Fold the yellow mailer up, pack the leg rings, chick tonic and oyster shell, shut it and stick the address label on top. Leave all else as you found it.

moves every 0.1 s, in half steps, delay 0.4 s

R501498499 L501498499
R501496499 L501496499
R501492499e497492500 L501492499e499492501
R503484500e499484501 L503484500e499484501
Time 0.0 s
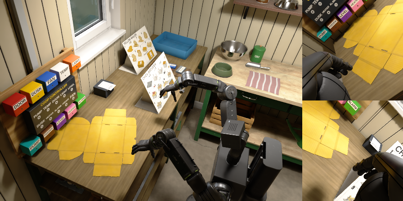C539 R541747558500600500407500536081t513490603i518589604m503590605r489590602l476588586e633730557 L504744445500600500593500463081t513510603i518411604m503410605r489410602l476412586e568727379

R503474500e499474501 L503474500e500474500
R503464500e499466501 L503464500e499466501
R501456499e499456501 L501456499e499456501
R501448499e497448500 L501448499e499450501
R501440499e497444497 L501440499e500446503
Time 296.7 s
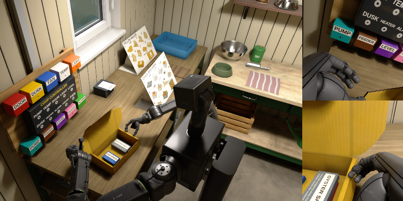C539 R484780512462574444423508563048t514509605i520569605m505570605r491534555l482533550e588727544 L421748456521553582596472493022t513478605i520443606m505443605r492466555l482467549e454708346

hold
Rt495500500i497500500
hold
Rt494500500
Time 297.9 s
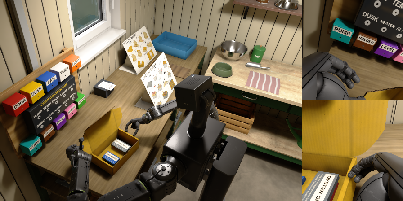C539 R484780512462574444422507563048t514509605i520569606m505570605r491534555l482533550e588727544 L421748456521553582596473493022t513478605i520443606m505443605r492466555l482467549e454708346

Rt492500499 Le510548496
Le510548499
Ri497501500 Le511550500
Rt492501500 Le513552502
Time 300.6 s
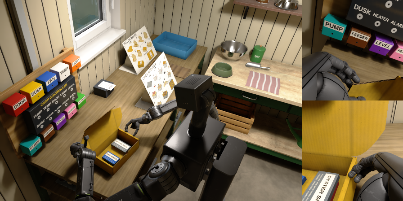C539 R484780512462574444423508563048t513509604i520570605m505570605r491534555l482533550e588727544 L423754464519553583597476493020t513477605i520444606m505444605r492466555l482467549e455729353

Ri498501501 Lt500495500i500505499m500505500
Rt489501500 Lt500495500m500505500
L506500497500500503500t500496498m500501499
Rt489501499 L513500493500500511500t501490496i498506498m500503497r500500499l501500499
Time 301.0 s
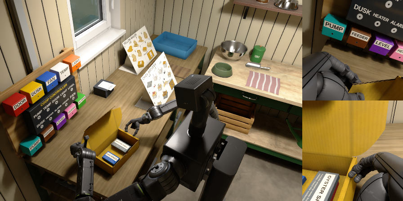C539 R484780512462574444423508563048t513509604i520570605m505570605r491534555l482533550e588727544 L423754464519553583597476493006t513471605i520453606m505451605r492466555l482467549e455729353

L520500489501500518500t502483492i497509496m499507495r500500497l501500498
Rt493500499i499501500 L524500487501500521500t502482493i497510496m499508496
Rt498506500i500497500m500497500r500500499l501500499 L524500487501500518500l501500498
Rt500511499i500495499m500494499r500500497l501500498 L524500490501500516500r500500498l500500498
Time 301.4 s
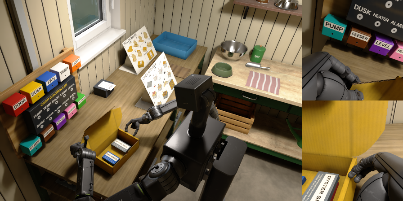C539 R484780512462574444423508563048t513509605i520569606m505570605r491534555l482533550e588727544 L423754464519553583597477493000t512468605i520456606m505455606r492466555l482467549e455729353

Rt499510499 L523502492500496514500t502484493r500500498
Rt498508499i498497500m500499500l500500498 L524502493500490511500i498511495r500500498l500500498
Rt498505500i498497500m500502501r500500498l500500498 L521502496501484507500
Rt497504500i498498500m500503501r500500498 L517500500500480500500r500500498l500499498
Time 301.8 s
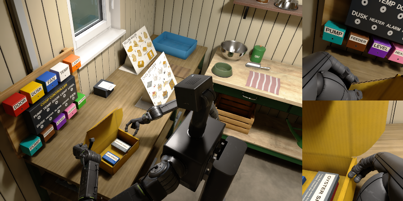C539 R484780512462574444423508563048t514509605i520569606m505569605r491534555l482533550e588727544 L427754462513554583599487493000t512466604i519456606m505455605r492466553l482467547e457730350

Rt497503500r500501499l500501499 L513498504500484494500
Rt497502500m500502500 L510498507500490492500
Ri498499500r500500501l500500501 L510496510501496490500r500499498l500499499
Rt497502500r500500502 L510496510501500490500
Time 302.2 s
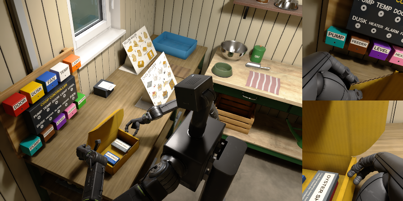C539 R484780512462574444423508563046t515510604i522570605m505566605r491534552l482533547e588727544 L430754461505555583600494498000t512466604i519456606m505455605r492466550l482467545e459733349

Rl500499502 L508496509500500492500
Rt497501500
Rr500500501 L504500504
Lm500505497r500499499
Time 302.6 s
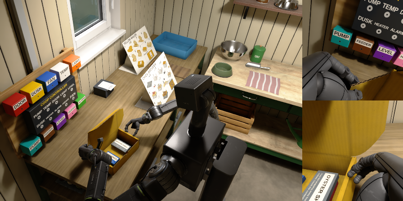C539 R484780513462574444422508563047t515509604i522569605m505568605r491535551l482534546e588727544 L432753461501554584599491505000t512466604i519456606m505455605r492466549l482466544e459735351

hold
Rr500500501l501500501
Lt501487495i499509496m500504498
L506500506501502499500t500496499i500503499m500501500
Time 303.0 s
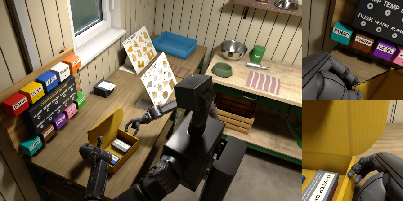C539 R484780513462574444422508563048t515509604i522569605m505569605r492534553l482533548e588727544 L433753462502554584599488506000t512467604i519456606m505456604r492465548l482465543e459735352

L507498507500502497500t500501500i500499500m500499500
L514496509500506494500t500501500
L520494509500510492500t500502500i499499500m500498500
L524494507501516493500t500502500i499498500m500498500
L527494504501520496500t500506500i499493500m500494500r500501501l500500501
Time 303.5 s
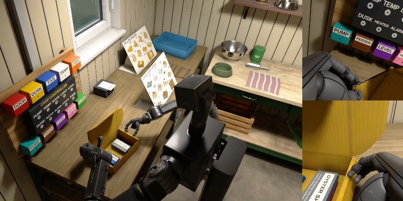C539 R484780513462574444422508563048t515509604i522569605m505569605r492534554l482533549e588727544 L433753462502554584599487505000t513468605i519455606m505456604r492464547l482465543e459735352

L525494506500524497500t500511499i500489498m500489500r500501503l500500502
L524496507499528499500t500510500i501487498m500489501l501502504
L520498511500532500500i502491497m500490500r500501506l500501503
L515500513500534500500i502495498m500494500l501502503
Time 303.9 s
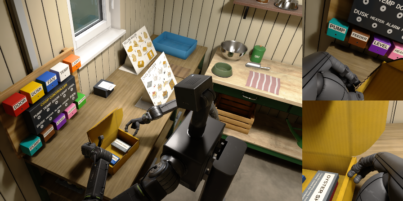C539 R484780513462574444422508563048t515509604i522569605m505569605r492534554l482533549e588727544 L436752464509554584599484500006t513470605i518450607m505453605r492464547l482465543e458735352

L514498514500536500500m500497500l501501502
L510498513500534500500i501502500m500501500r500500502l501501502
L507498510500524500500i501505501
Li501506501m500502500r500500501l500500501
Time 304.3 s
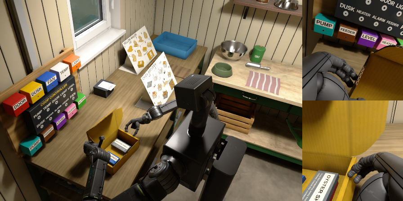C539 R484780512462574444422508563048t515509604i522569605m505569605r492534554l482533549e588727544 L440752465523554581597483484030t513480604i519435604m505440605r492466552l482466547e458732351

Li501507501l500500501
L501500501500502500500i500506501
Li500505501
Li499504500
